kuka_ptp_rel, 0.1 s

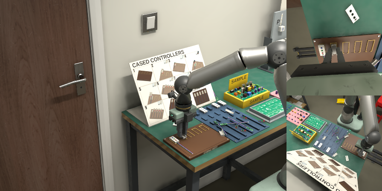R joints -17 18 24 103 -9 60 44, 423 288 31, 0 0 -100, 1 -100 0, 16. Torso joints 283. Camera -548 1130 857, 74 -50 -45, -56 -83 -2

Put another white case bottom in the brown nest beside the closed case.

PTP_REL {A1 0.15, A2 0.09, A3 0.14, A4 0.23, A5 -0.16, A6 -0.28, A7 0.10}
GRIP(12.5)
